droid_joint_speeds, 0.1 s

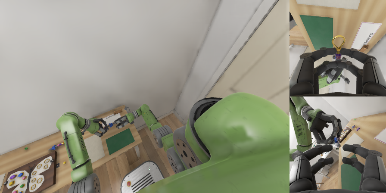R joints 8 -2 38 35 129 -123 74, 466 1 122, -3 100 0, 62 2 -79, 22, tips 18 -19 131, 18 19 130, -18 19 130, -18 -19 130. L joints -3 -5 36 87 89 -148 -103, 475 66 135, 1 -44 -90, 100 2 0, 6, tips 18 12 131, 18 -10 131, -18 -6 129, -18 6 129. Torso joints 777. Base. Camera 101 -39 800, 56 -32 -76, -50 -87 0

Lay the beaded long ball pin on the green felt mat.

[0.00, 0.00, 0.00, 0.00, 0.00, 0.00, 0.00, 0.83, 0.000, 0.019, -0.001, 0.000, -0.011, 0.000, 0.000, -0.010, 0.000, 0.000, 0.016, -0.001, 0.00, 0.00, 0.00, 0.00, 0.00, 0.00, 0.00, 1.00, 0.000, 0.000, 0.000, 0.000, 0.000, 0.000, 0.000, 0.000, 0.000, 0.000, 0.000, 0.000, 0.000, 0.000, 0.000, 0.00]
